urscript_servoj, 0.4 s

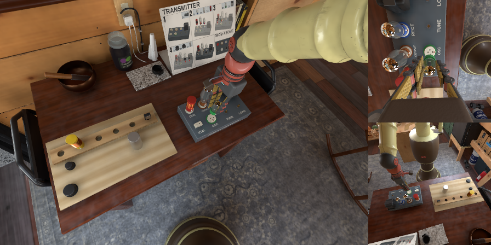R joints 5 32 27 75 0 46 67, 688 -58 164, -1 1 -100, -96 -30 0, 29. Torso joints 255. Camera 382 183 707, 42 -17 -89, -19 -98 10
servoj([0.0895, 0.5501, 0.4760, 1.3119, 0.0069, 0.8048, 1.1764])
rq_move(200)
set_torso([0.255])

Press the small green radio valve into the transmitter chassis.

servoj([0.0977, 0.5843, 0.4954, 1.3024, -0.0026, 0.7549, 1.1746])
rq_move(254)
